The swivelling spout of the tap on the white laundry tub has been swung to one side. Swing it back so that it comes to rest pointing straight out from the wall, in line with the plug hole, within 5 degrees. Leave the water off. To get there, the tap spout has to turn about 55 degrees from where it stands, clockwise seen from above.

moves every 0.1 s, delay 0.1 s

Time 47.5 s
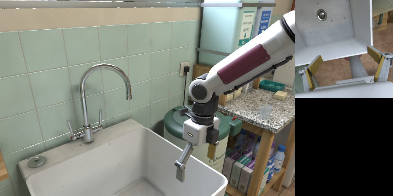C523 R540620388500600500577500564144

hold
R496493506501499502500
R489482516503497504500
R481468528506495507500
R474458538508493510500
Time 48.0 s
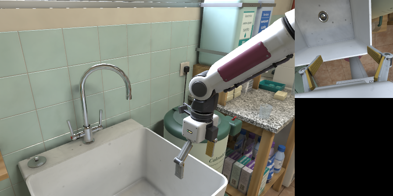C523 R537616392497600502575501566144

R470453545509491512500
R468450549510491512500
R467450551510490513500
R466451551511490513500
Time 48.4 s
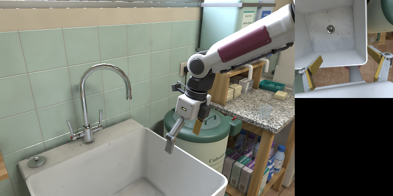C523 R528601406484598511568503573144

R465453553511490514500
R465454553511490514500
R464456555511490515500
R463458556512489515500
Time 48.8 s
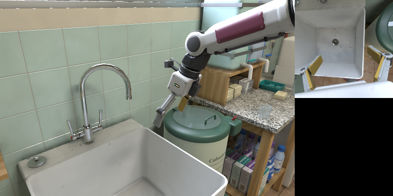C523 R515585425466592519558504582144

R462462558512489516500
R461465559513489516500
R463471556512490516500
R467478550511491514500
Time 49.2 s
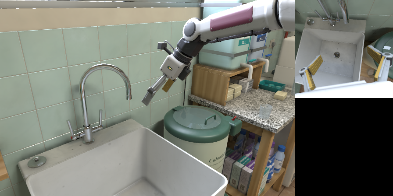C523 R505575440451584525548502588144

R476486537508493511500
R485493522
hold
hold
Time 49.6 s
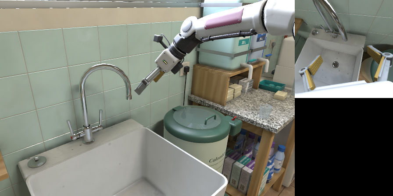C523 R499572450442577527542501591144

R500500501501500501500
R500500501
hold
R500500500500500500460
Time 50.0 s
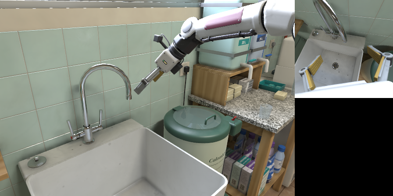C523 R498572450442577527542500591144

R490506506500500500460
R476515516500500500460
R461525526
R451531531
R452529528501500501460
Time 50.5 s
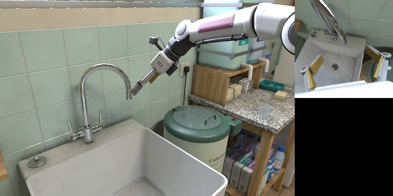C523 R489578456442577527542500591106

R460525522501500501460
R473516514501500501460
R484509508501501501472
hold
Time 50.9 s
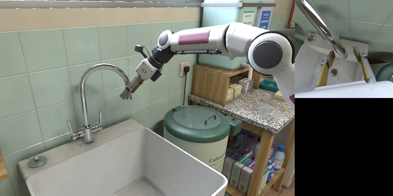C523 R479584462442577527542500591050

R497501501500500500468
R499500500500500500500
R500500500
hold
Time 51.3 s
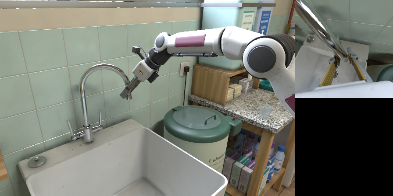C523 R478584462442577527542500591022

hold
R500500500500500500495
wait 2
R501500492500502500500
R501500483500503500500
R500500469500506500500
R497500458500507500500
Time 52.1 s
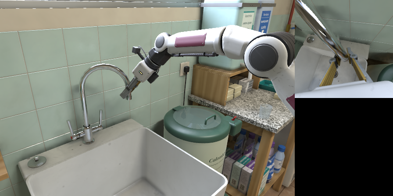C523 R478584460442576529545500589022

R493500451500508500500
R489500449500509500500
R484500449500509500500
R480500449499509500500
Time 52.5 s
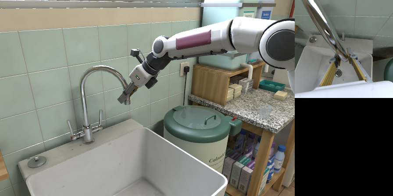C523 R476584444446576535554500584022

R476500451499509500500
R473500454499509500500
R473500461500508500500
R474500468500507500500
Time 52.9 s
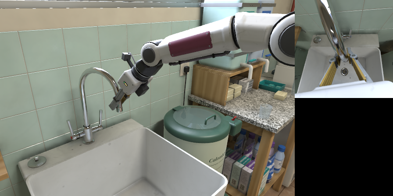C523 R469584431450577540562500579021

R478500476500505500500
R483500482500504500506
R489500489500502500505
hold
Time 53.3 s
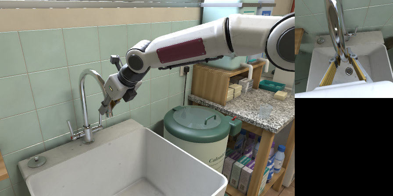C523 R462584423452577543567500574022

hold
hold
hold
hold
hold
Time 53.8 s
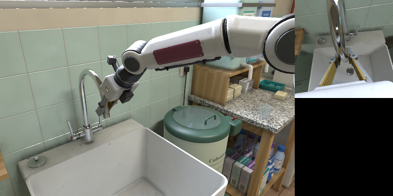C523 R462584422453577543567500574021

R500500500500499500518
hold
hold
hold
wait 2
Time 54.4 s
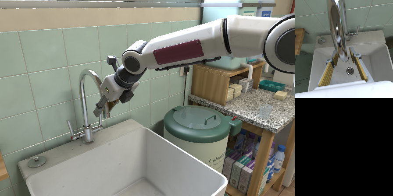C523 R462584422452577543567500575040

R507496494500500500540
R518489484500500500540
R531481472500500500540
R542474463500500500540
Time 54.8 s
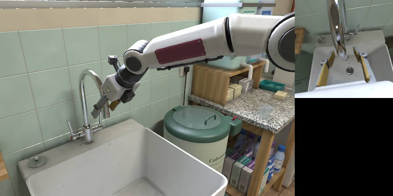C523 R465582420452577543567500575080

R546472459500500500540
R545473460500500500540
R537479468499500500540
R523487479499500499540
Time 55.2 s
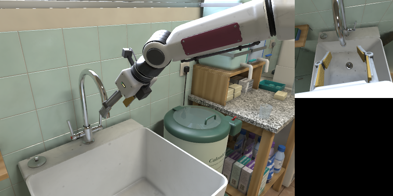C523 R478574408451576543566500575113

R511494490499500499523
hold
hold
hold
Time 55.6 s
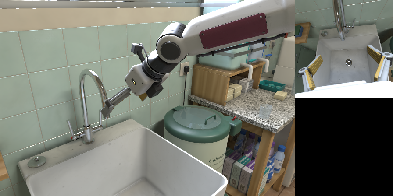C523 R482572404452576543566500575144

hold
hold
hold
hold
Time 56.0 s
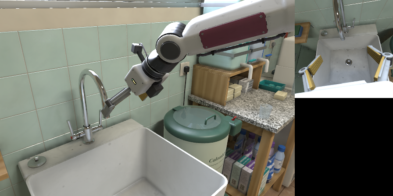C523 R482572404452577543566500575144

hold
hold
hold
hold
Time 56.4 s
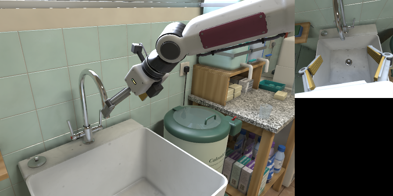C523 R482572404452577543566500575144

done
